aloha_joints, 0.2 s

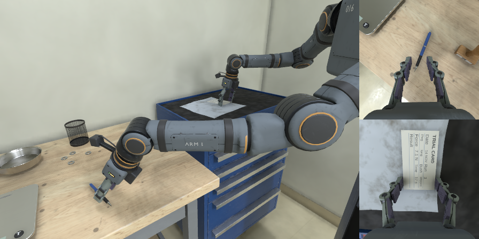R joints -7 60 106 50 -84 53, 442 -452 76, 16 -13 -98, -62 -79 0, 76. L joints 44 8 45 15 -54 -16, 753 272 44, 58 -8 -81, -13 -99 0, 38. Torso joints 835. Camera 447 629 416, 22 -90 -38, -97 -22 -5
[0.770, 0.135, 0.777, 0.265, -0.937, -0.284, 0.36, -0.114, 1.049, 1.852, 0.872, -1.471, 0.917, 0.71, 0.835]

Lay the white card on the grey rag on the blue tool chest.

[0.770, 0.135, 0.777, 0.264, -0.937, -0.284, 0.36, -0.115, 1.052, 1.849, 0.875, -1.469, 0.915, 0.85, 0.835]
